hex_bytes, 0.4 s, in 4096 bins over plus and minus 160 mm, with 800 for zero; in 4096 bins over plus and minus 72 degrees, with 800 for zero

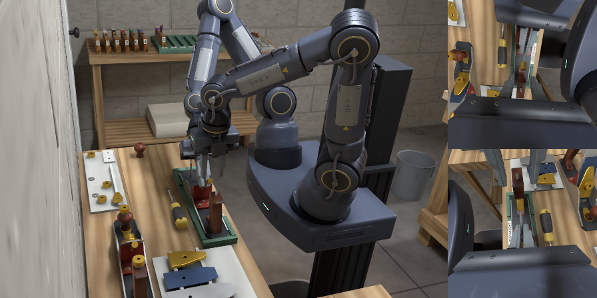R -15 662 1045, 16 73 -66, -96 -4 -28, 4. L 4 589 982, -2 100 8, 95 0 31, 34. Base. Camera 1612, 3 47 88, 100 -6 0

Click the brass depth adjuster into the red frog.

800800800800800800FF08F28119C7800800800B1D800800800
